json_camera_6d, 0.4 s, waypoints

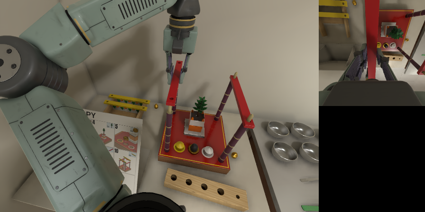R 55 -95 458, -1 72 70, 98 15 -14, 23. Base. Head -14 44. Camera 1346, 0 -72 -70
{"arm": {"position": [0.055, -0.095, 0.458], "rotation": [0.201, -0.682, 0.703, 0.980, 0.146, -0.139], "gripper": 0.023}, "base": [0.000, 0.000, 0.000], "head": [-0.249, 0.772]}

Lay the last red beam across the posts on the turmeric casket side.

{"arm": {"position": [0.055, -0.088, 0.464], "rotation": [0.201, -0.682, 0.703, 0.980, 0.145, -0.139], "gripper": 0.015}, "base": [0.000, 0.000, 0.000], "head": [-0.249, 0.772]}
